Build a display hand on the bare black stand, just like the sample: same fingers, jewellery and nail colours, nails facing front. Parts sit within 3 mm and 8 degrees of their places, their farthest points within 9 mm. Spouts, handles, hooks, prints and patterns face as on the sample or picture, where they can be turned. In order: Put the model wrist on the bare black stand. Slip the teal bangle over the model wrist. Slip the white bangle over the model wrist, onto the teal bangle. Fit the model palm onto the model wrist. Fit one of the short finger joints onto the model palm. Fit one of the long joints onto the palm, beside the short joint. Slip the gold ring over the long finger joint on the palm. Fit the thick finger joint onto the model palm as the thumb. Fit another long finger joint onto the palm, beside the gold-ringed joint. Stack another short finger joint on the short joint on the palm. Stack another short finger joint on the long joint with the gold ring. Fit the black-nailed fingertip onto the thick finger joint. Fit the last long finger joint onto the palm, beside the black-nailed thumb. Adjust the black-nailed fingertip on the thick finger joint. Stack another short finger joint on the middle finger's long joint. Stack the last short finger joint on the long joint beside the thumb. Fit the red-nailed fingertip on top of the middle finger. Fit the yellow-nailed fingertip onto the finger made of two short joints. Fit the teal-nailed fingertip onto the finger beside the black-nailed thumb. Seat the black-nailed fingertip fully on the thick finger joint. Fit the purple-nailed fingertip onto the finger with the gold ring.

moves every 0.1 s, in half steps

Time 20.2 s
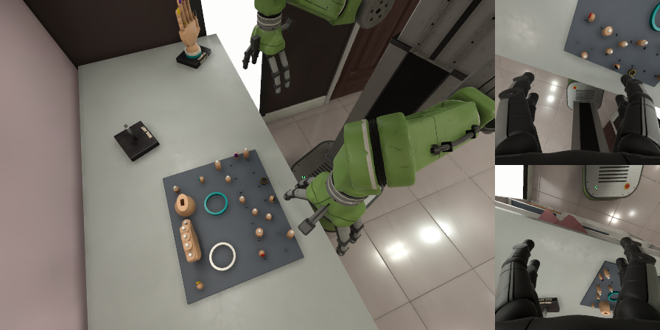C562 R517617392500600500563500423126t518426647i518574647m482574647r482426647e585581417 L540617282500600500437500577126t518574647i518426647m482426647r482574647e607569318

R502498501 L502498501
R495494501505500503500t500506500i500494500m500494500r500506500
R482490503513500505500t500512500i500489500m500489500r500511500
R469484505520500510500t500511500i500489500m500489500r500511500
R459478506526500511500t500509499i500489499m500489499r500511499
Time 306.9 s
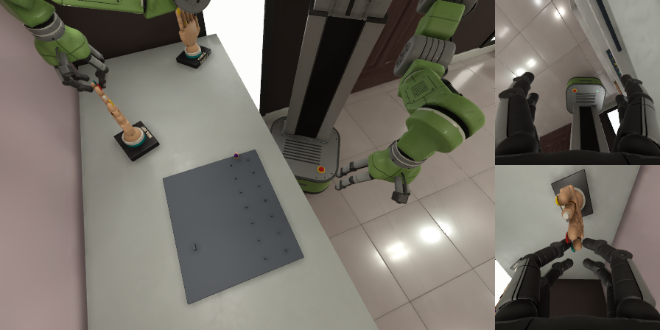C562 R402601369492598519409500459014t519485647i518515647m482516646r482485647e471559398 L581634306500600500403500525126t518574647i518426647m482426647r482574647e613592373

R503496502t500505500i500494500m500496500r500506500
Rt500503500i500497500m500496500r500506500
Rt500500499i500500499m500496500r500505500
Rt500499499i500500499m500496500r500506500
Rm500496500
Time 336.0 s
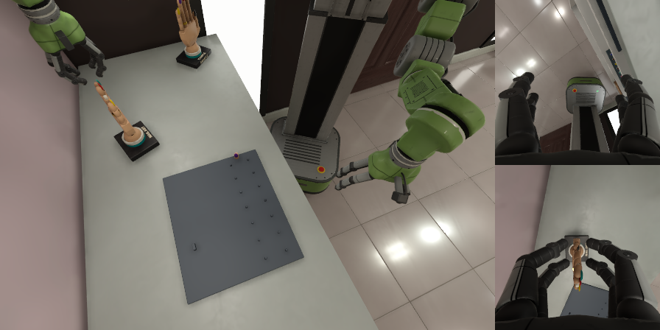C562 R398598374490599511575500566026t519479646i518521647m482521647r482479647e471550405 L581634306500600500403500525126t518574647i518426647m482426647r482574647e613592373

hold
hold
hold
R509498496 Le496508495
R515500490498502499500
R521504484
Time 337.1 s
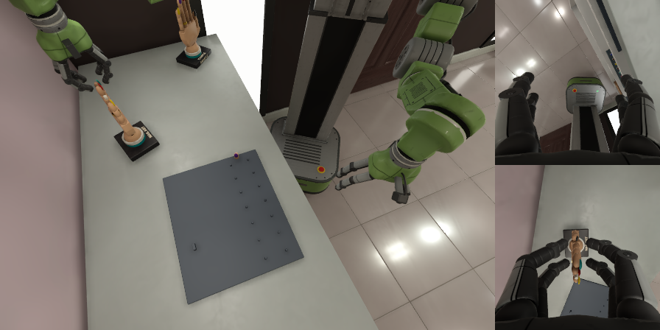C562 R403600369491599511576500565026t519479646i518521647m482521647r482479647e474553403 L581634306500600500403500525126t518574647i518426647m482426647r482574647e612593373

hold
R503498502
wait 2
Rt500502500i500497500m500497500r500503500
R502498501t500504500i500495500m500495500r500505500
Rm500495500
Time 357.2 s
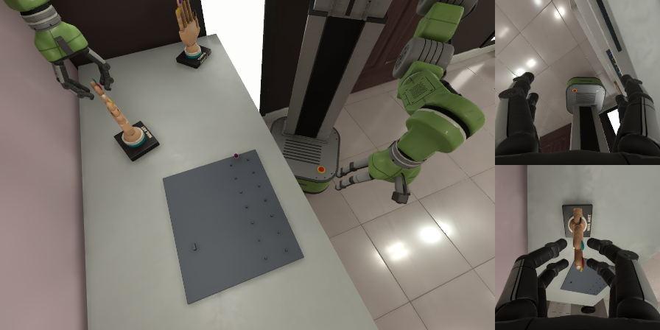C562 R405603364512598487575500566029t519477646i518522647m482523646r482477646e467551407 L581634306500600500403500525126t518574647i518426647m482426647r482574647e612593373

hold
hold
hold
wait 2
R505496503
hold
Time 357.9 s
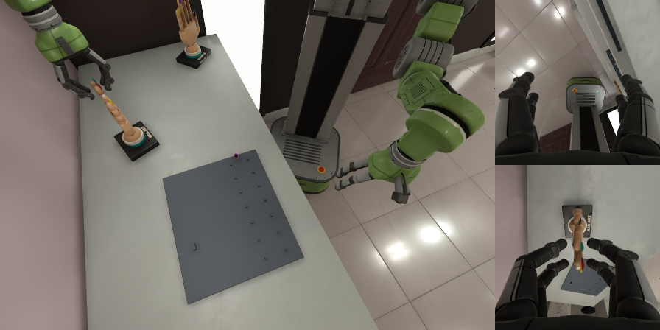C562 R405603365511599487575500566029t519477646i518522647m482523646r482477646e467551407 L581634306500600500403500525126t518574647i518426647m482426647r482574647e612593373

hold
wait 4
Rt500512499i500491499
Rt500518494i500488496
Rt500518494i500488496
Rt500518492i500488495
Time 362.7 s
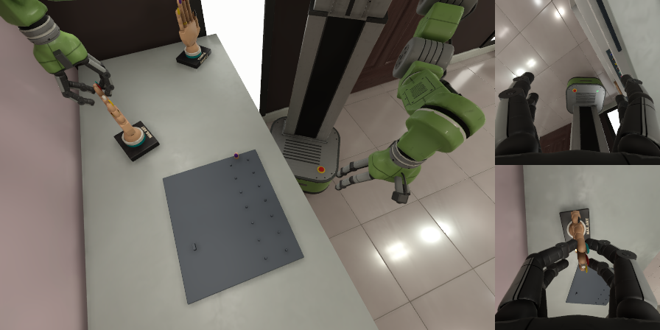C562 R405604361508600500581493558009t518494643i518518645m482523646r482477646e467546400 L581634306500600500403500525126t518574647i518426647m482426647r482574647e612593373

R504500505
hold
hold
R502498504
hold
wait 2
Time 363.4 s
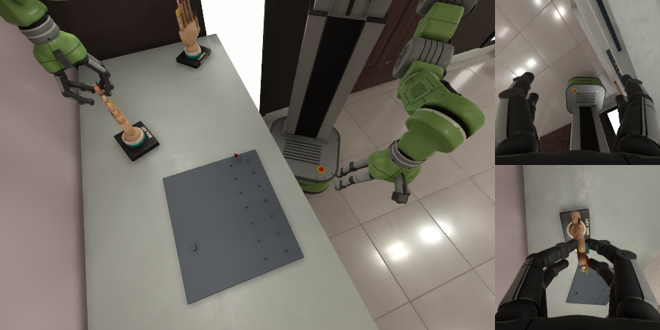C562 R405604362508600500581493558008t518494643i518518645m482523646r482477646e467546401 L581634306500600500403500525126t518574647i518426647m482426647r482574647e612593373

Rt500490500i500507500
Rt500492498i500505499
Rt500493497i500505498
Rt500491501i500508500
Rt500493504i500506502
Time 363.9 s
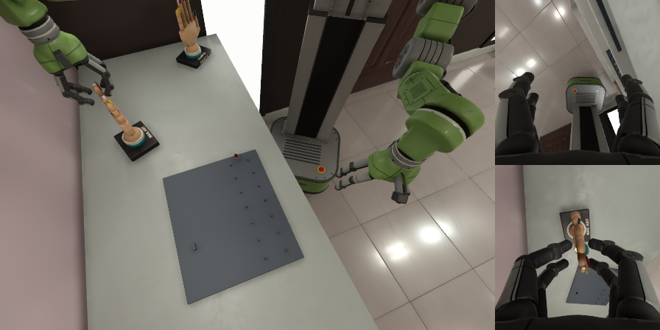C562 R405605362508600500581493558027t518483642i518525644m482523646r482477646e467546401 L581634306500600500403500525126t518574647i518426647m482426647r482574647e612593373

hold
Rt500498503
Ri500500501
Ri500499500
Ri500499500
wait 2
R509492508500496500500i500495500m500497500r500503500
R513486510498492499500
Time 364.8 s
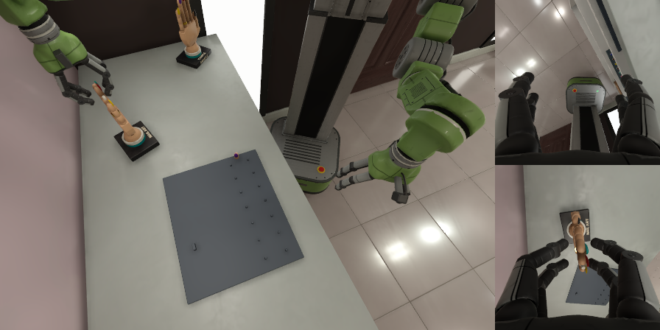C562 R405604362508600500581493559032t518479646i518527646m482522646r482477646e467547401 L581634306500600500403500525126t518574647i518426647m482426647r482574647e612593373

R514480511491490495500i500495500
R512472512482490492500i500495500
R510468511474492489500t500504499i500493498m500494498r500506498
R507468509472494488500t500501500i500498500m500500501r500500501
R505474508478496489500t500503500i500494499m500494499r500505499
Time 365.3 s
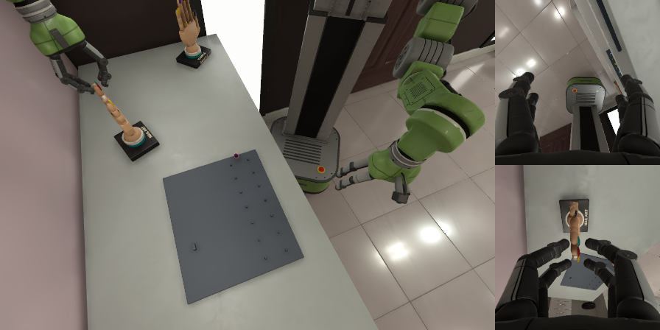C562 R407598363516598485575498566022t518481646i518519646m482517645r482482645e466547407 L581634306500600500403500525126t518574647i518426647m482426647r482574647e612593373

R507482504486496492500t500499501i500501501m500503501r500498501
R506490501493498496500t500499501
hold
hold
hold
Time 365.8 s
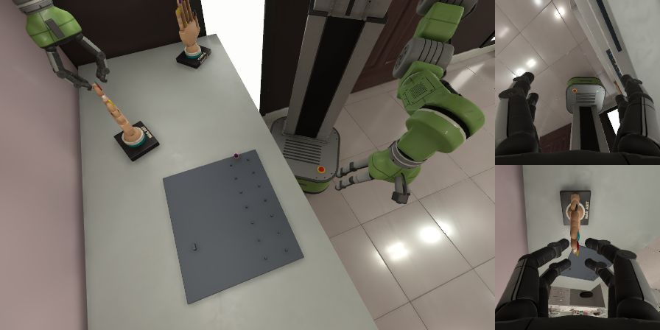C562 R407595363520596479574500567023t518481647i518520646m482520646r482481646e465546409 L581634306500600500403500525126t518574647i518426647m482426647r482574647e612593373

hold
hold
hold
hold
R505498503t500505500i500495500m500496500r500504500
R505500503500502500500
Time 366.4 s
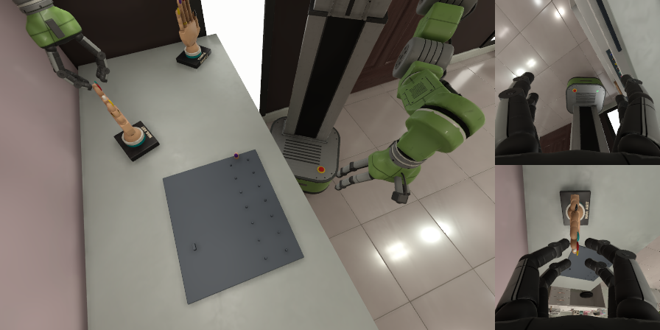C562 R407596364519596479574500567019t518483647i518518647m482519646r482482646e465546409 L581634306500600500403500525126t518574647i518426647m482426647r482574647e612593373

R503502502500504500500t500506500m500495500r500504500
R503502502500506500500t500505500i500495500m500495500r500504500
R503502502t500504500i500495500m500495500r500504500
R503504502499504502500m500495500r500504500
R503506502499504502500t500503499i500496499m500496499r500503499
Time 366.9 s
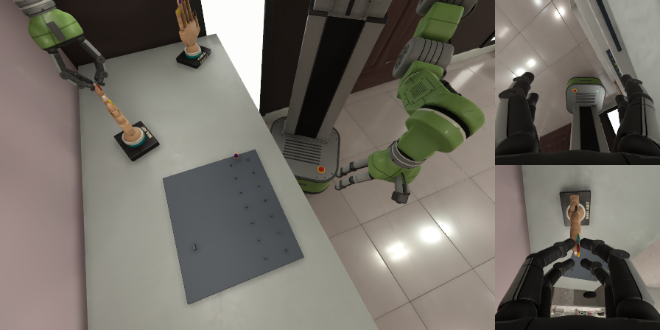C562 R407597363518596478577500563006t518489647i518511646m482512646r482488646e466548409 L581634306500600500403500525126t518574647i518426647m482426647r482574647e612593373

R505510503t500509496i500489495m500489495r500511495
R505510503t500500499i500500501m500499500r500501500
R504510505t500498501i500501501
R504514505t500501500i500498499m500501501r500498501
R502514504t500505499i500491496m500494498r500506498
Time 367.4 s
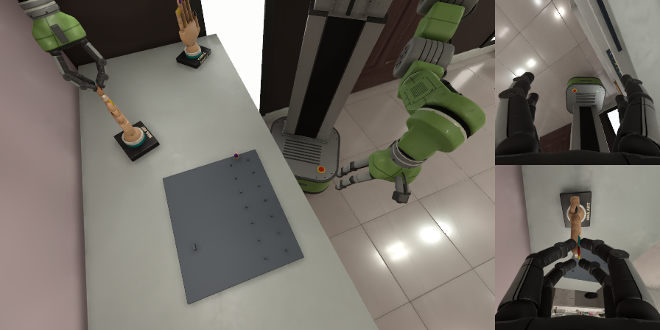C562 R407598364517596477578501563004t518491645i518512647m482509646r482490645e466550409 L581634306500600500403500525126t518574647i518426647m482426647r482574647e612593373

Rt500506498i500488495m500492496r500508496
Rt500506498i500487495m500492496r500508497
R506512501t500506498m500493497r500507497
Rr500506498
Ri500488495m500494498
Rm500495498r500505498
Rt501505499i500489496r500504498
Rt501504499i500490496m500496498
Ri500491497m500497499r500503499
R507508504t500503499i500492497m500498499r500502499
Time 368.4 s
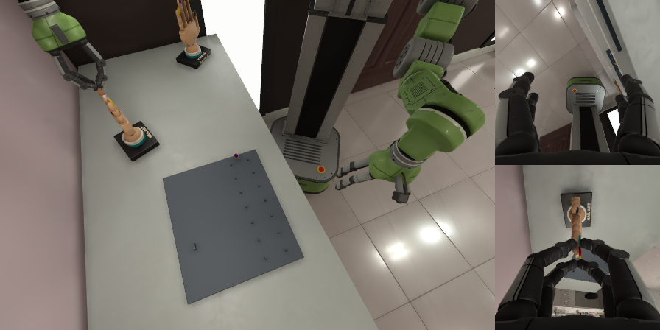C562 R407598364517596477578501563003t518492645i518511647m482506645r482493645e466550409 L581634306500600500403500525126t518574647i518426647m482426647r482574647e612593373

R507506504
R505502503t500502499i500493497m500499499r500501499
R506498501
R506498501
Rt500505498i500490496m500495498r500505498
Rt500507498i500487495m500493497r500507497
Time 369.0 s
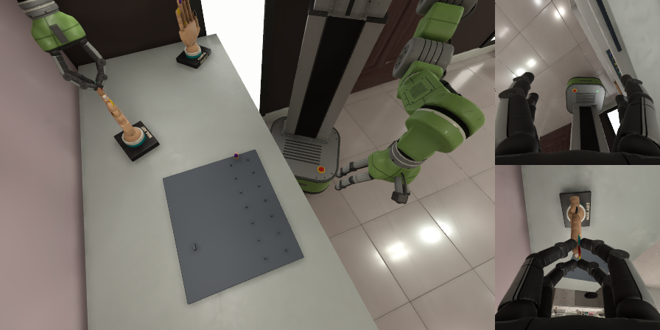C562 R407598364518596477578501563003t518492645i518511646m482506644r482493644e466550409 L581634306500600500403500525126t518574647i518426647m482426647r482574647e612593373

Rt500508497i500486494m500491496r500509496
R505498503t500506498i500490496m500494498r500506498
R505488503t500502499i500497499m500498499r500502499
R503478502t500499500i500501500m500501500r500499500
R503474502t500498500i500503500m500502500r500498500
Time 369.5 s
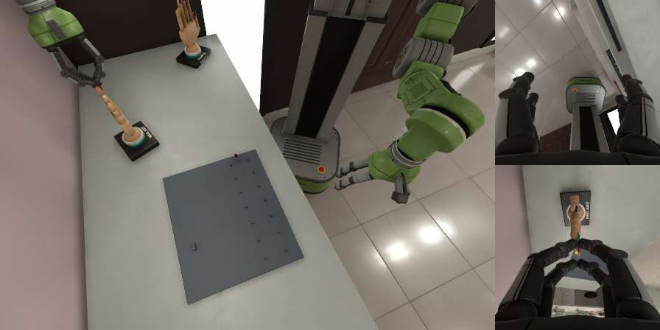C562 R407595364518596477578500563001t518492645i518509646m482506645r482492644e466549409 L581634306500600500403500525126t518574647i518426647m482426647r482574647e612593373

R503476502t500495500i500505500m500504500r500497500
R505482503t500495500i500504500m500506501r500496501
Rt500496501m500506502r500496502
Ri500502501r500496502
R503498502m500503501
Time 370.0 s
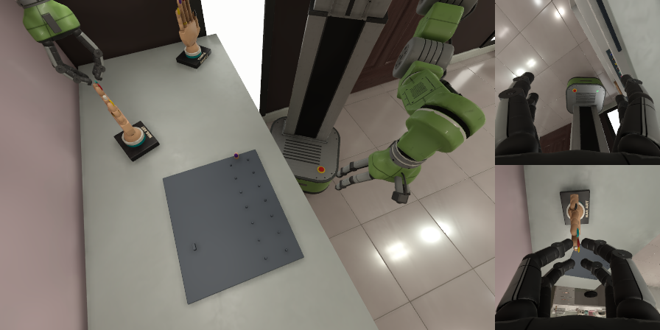C562 R407593364518596477578500563012t518486646i518514646m482513646r482487646e466547409 L581634306500600500403500525126t518574647i518426647m482426647r482574647e612593373

R501498503t500496501i500504501m500505501r500495501
R499500506t500491500i500509500m500510500r500490500
R494504510503502499500t500486500i500513500m500514500r500486500
R487508513504502500500
R485510514506502501500t500494500
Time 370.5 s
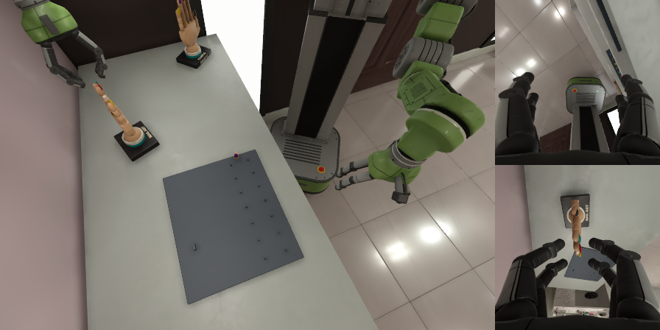C562 R405595366518596479578499562038t518473646i518526647m482526647r482474646e464545409 L581634306500600500403500525126t518574647i518426647m482426647r482574647e612593373

R487518513506502501500
R491526511506502501500
R496542507506502501500
R501556503506502501500
R504564500506502501500
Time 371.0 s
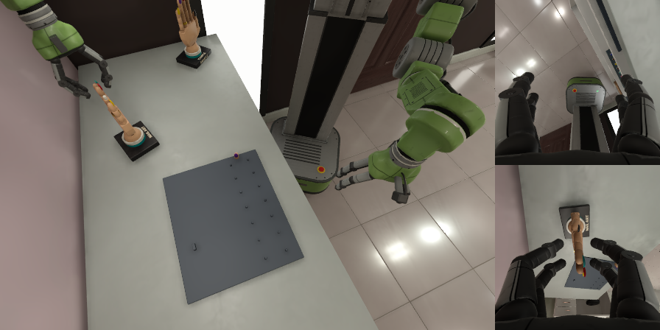C562 R402606367518597485579495561040t518472647i518528647m482528647r482472646e462546408 L581634306500600500403500525126t518574647i518426647m482426647r482574647e612593373

R506562501505502503500
R505552503
R505540503
R505526503
R503514502
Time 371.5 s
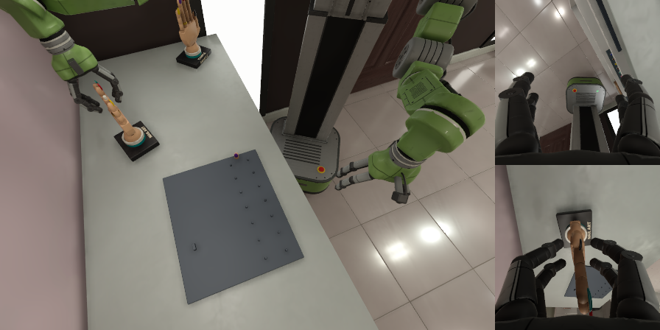C562 R402618367517598487580495560040t518472647i518528647m482528647r482472646e463551408 L581634306500600500403500525126t518574647i518426647m482426647r482574647e612593373

hold
hold
hold
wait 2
R509496505
hold
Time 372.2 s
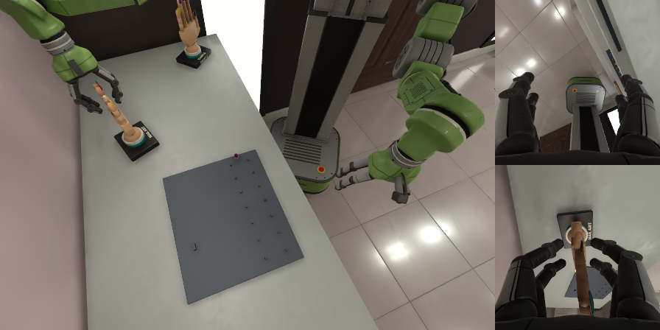C562 R402618367516598487580495560040t518472647i518528647m482528647r482472646e463551408 L581634306500600500403500525126t518574647i518426647m482426647r482574647e612593373

hold
hold
hold
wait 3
Rt500512500i500493500
hold
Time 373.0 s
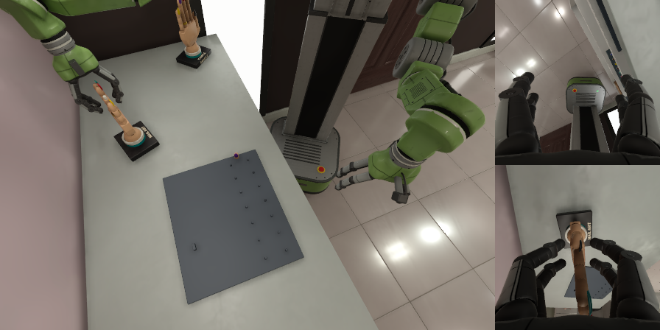C562 R402618367516598487580495560032t518478647i518525647m482528647r482472646e463552408 L581634306500600500403500525126t518574647i518426647m482426647r482574647e612593373

Rt500511500i500493500
Ri500492500
Ri500493500
hold
Rt500502500
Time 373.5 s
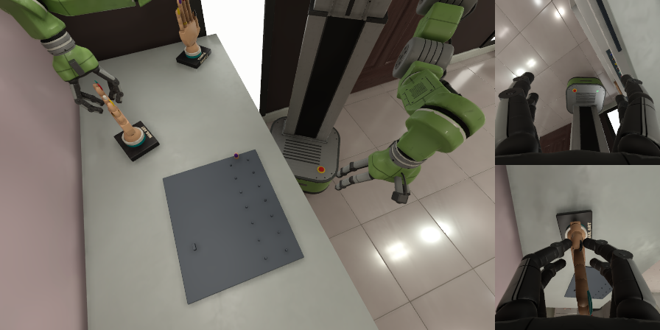C562 R402618367516598487580495560015t518485647i518515647m482528647r482472646e463552408 L581634306500600500403500525126t518574647i518426647m482426647r482574647e612593373

Rt501502500
Rt501503500
Rt501503499
R505498503t500502499i500499499
Ri500498499
Rt499500498i500497498
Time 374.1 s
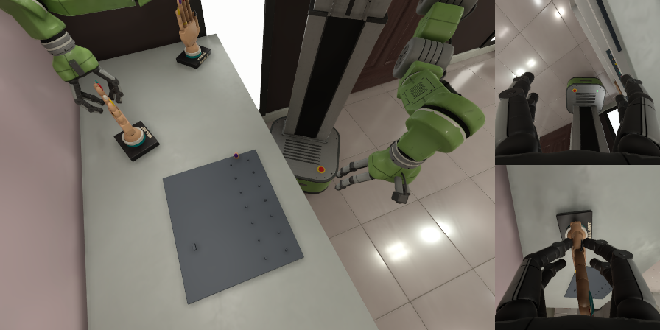C562 R402618367516598487580495560013t519486646i518516647m482528647r482472646e463552408 L581634306500600500403500525126t518574647i518426647m482426647r482574647e612593373

Rt499509497i500492498
Rt500520491i500488495
Ri500489496
Rt500516493i500487495
Rt500512494i500484494
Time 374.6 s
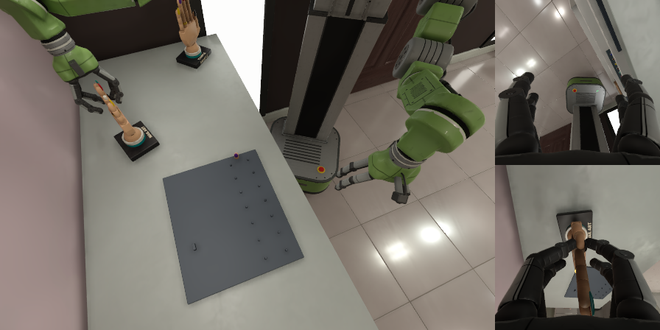C562 R402618367516598487580495560010t518493645i518518647m482528647r482472646e463552408 L581634306500600500403500525126t518574647i518426647m482426647r482574647e612593373

Rt500511495i500482493
hold
hold
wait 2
R503496502
hold
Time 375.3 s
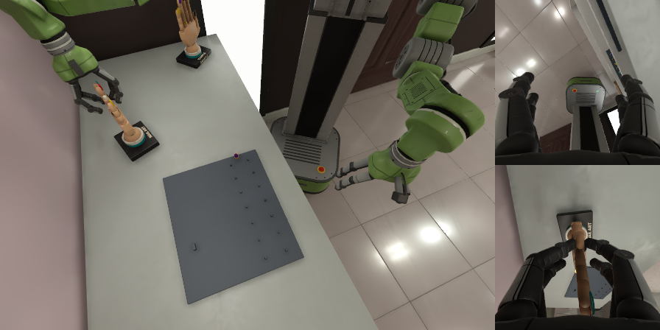C562 R402618367517598487580495560010t519492645i518518647m482528647r482472646e463551408 L581634306500600500403500525126t518574647i518426647m482426647r482574647e612593373

R500496500
hold
R503498502
R505500503e499502497
R507502504e501510498
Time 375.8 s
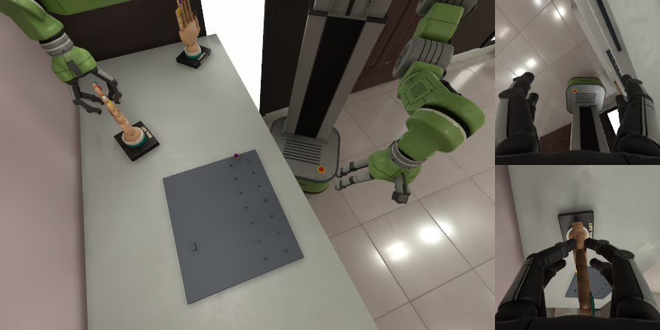C562 R401618367516598487580495560010t519492645i518518647m482528647r482472646e461547407 L581634306500600500403500525126t518574647i518426647m482426647r482574647e612593373

Re503512499
hold
hold
hold
hold
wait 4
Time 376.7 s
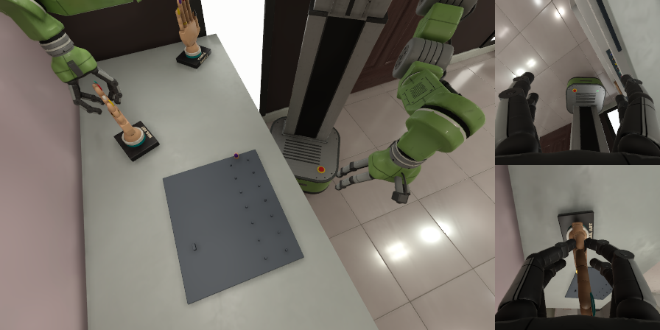C562 R401618367516598487580495560010t519492645i518518647m482528647r482472646e462548407 L581634306500600500403500525126t518574647i518426647m482426647r482574647e612593373

R502502501495500504500e512546507
R503502502492500509500
R506504506493500508500
R506504506
R505506503
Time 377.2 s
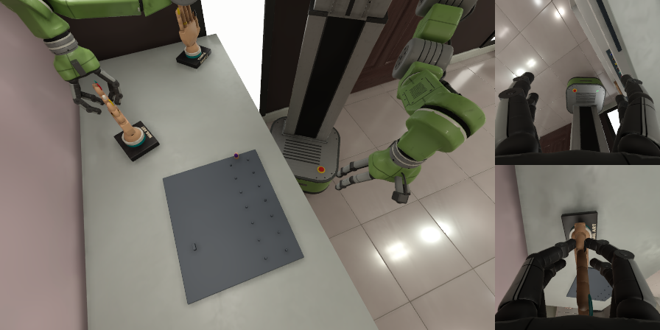C562 R401619367512598483580501560009t519492645i518518647m482528647r482472646e465560409 L581634306500600500403500525126t518574647i518426647m482426647r482574647e612594373

hold
R503506502
hold
hold
hold
hold
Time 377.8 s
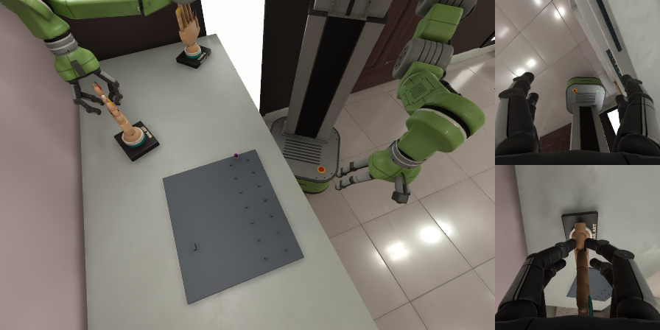C562 R401619367512598483580501560009t519492645i518518647m482528647r482472646e464560409 L581634306500600500403500525126t518574647i518426647m482426647r482574647e612594372

hold
R505504503
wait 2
R505504503498500503500
R507506504495500504500
R507506504
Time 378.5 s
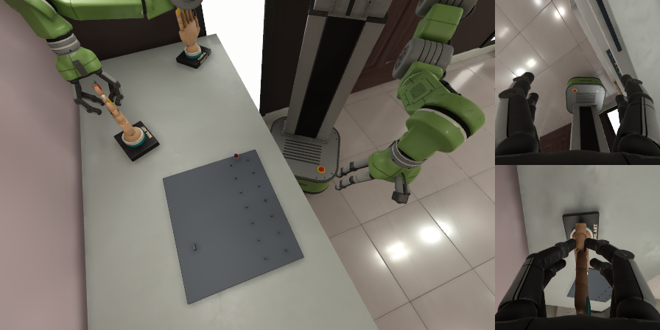C562 R401619367510598481580504560009t519492645i518518647m482528647r482472646e466563410 L581634306500600500403500525126t518574647i518426647m482426647r482574647e612594373

R504508505
hold
R503508502
hold
R505508503
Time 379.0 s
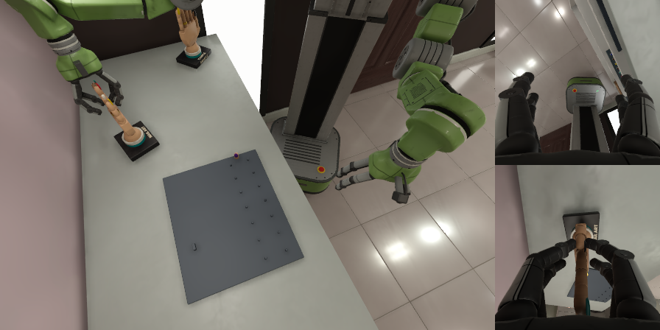C562 R401620367509598481580504560009t519492645i518518647m482528647r482472646e466563410 L581634306500600500403500525126t518574647i518426647m482426647r482574647e612594372

hold
hold
hold
hold
hold
hold
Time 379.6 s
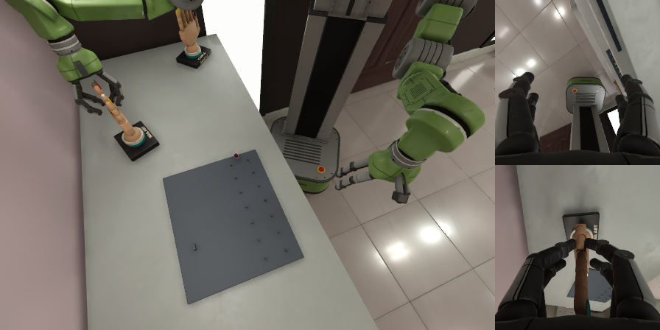C562 R401620367510598481580504560009t519492645i518518647m482528647r482472646e466564410 L581634306500600500403500525126t518574647i518426647m482426647r482574647e612594372

R505506503500496500500
R505506503500492500500
R505508503
hold
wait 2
R506508501
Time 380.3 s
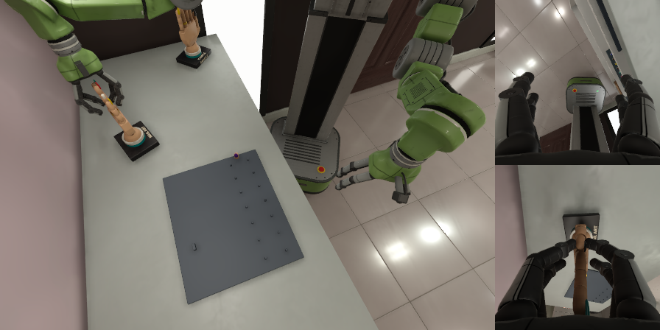C562 R401620367510598481578504563009t519493645i518518647m482528647r482472646e466563410 L581634306500600500403500525126t518574647i518426647m482426647r482574647e612594372

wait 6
R505506503
R506502501
R506500501
R506500501
hold
R506498501
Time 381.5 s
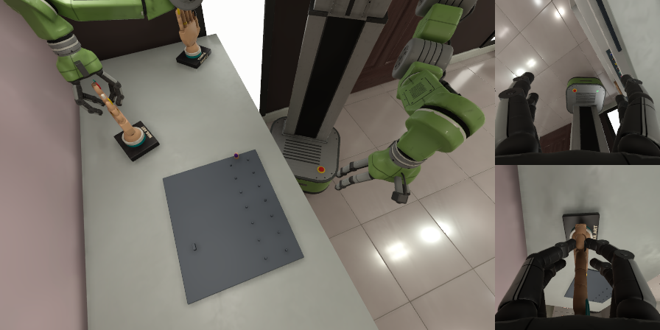C562 R401620367510598481578504563009t519492645i518518647m482528647r482472646e466563410 L581634306500600500403500525126t518574647i518426647m482426647r482574647e612594372

hold
hold
hold
Rt500490500i500507500
Rt500492498i500506499
Rt500493497
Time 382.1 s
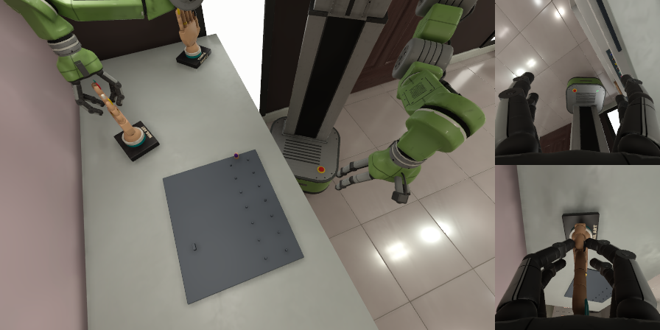C562 R401620367510598481578504563018t519487644i518520646m482528647r482472646e466563410 L581634306500600500403500525126t518574647i518426647m482426647r482574647e612594373

Rt500493500i500507500
Rt500496503
Ri500503501
hold
Rt500500501
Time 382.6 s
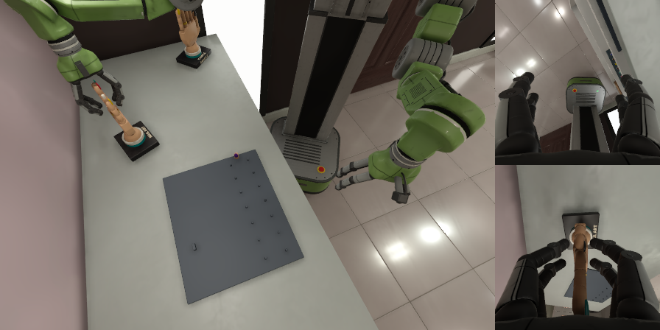C562 R401620367510598481578504563030t519481646i518527647m482528647r482472646e466563410 L581634306500600500403500525126t518574647i518426647m482426647r482574647e612594373

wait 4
R503498502
hold
hold
hold
Rt500510501i500493501
hold
Rt500509500i500492500
Ri500492499
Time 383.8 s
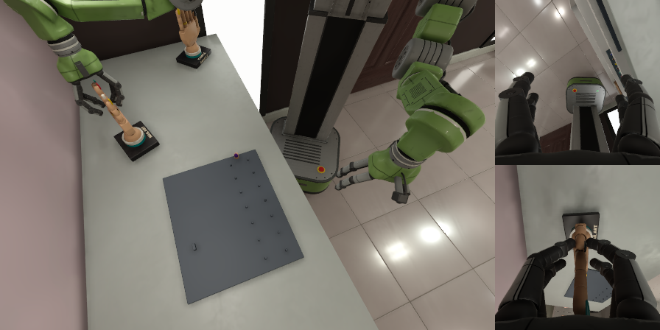C562 R401620367510598481578504563013t519490647i518520648m482528647r482472646e466563410 L581634306500600500403500525126t518574647i518426647m482426647r482574647e612594373

hold
Rt500502499i500493498
Rt499504499i500490498
Rt499505498i500489497
Rt499507498i500489497
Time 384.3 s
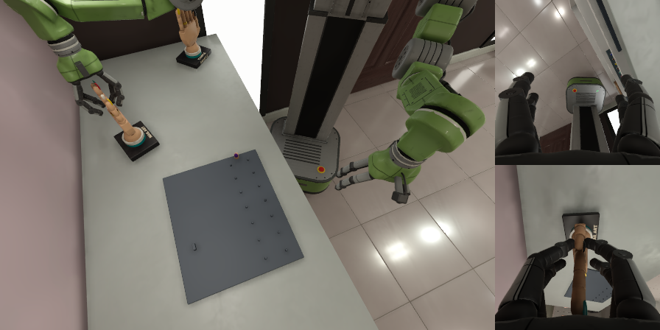C562 R401620367510598481578504563010t518490647i518516648m482528647r482472646e466563410 L581634306500600500403500525126t518574647i518426647m482426647r482574647e612594373

Rt500508497i500488496
Rt501510497
hold
R503496502500498500500
R504498505500492500500
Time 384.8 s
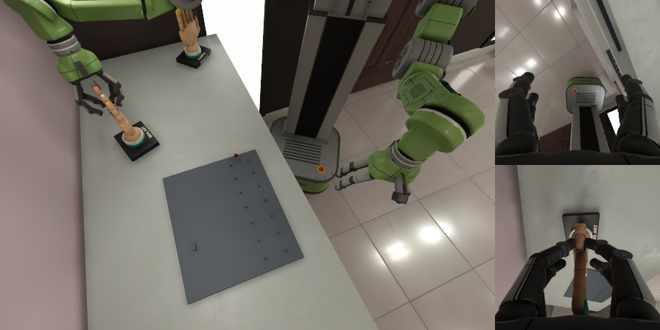C562 R401620367511598482577504564009t519492648i518517648m482528647r482472646e466563410 L581634306500600500403500525126t518574647i518426647m482426647r482574647e612594373

R506498506500486500500
R507498504500484500500
R505498503500486500500
R505498503500490500500
hold
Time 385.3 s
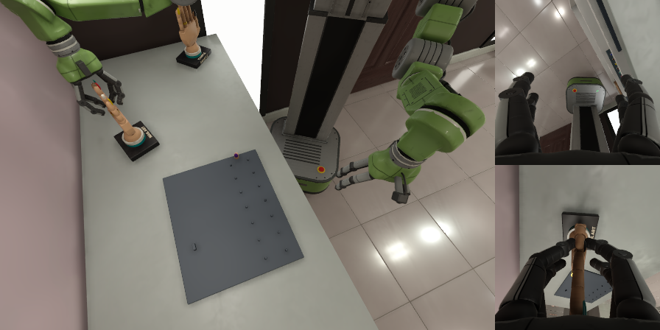C562 R402620367513598483569503572009t519492648i518517648m482528647r482472646e465560409 L581634306500600500403500525126t518574647i518426647m482426647r482574647e612594373

hold
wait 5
Rt500491499i500507500
Rt500493498i500506499
Rt500493498
Rt500494500i500507500
